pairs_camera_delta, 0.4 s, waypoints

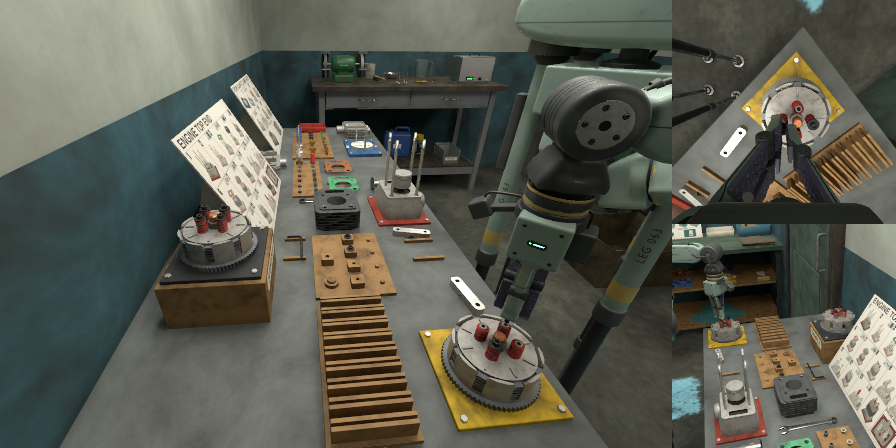R 237 110 431, -1 86 51, -62 39 -68, 5. Base. Camera 431, 1 -86 -51

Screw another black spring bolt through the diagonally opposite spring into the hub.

position x=+0 y=+12 z=+8 rotation rx=+0.1 ry=+0.0 rz=+0.0 grip=-5 | base forward=+0 left=+0 turn_left=+0.0
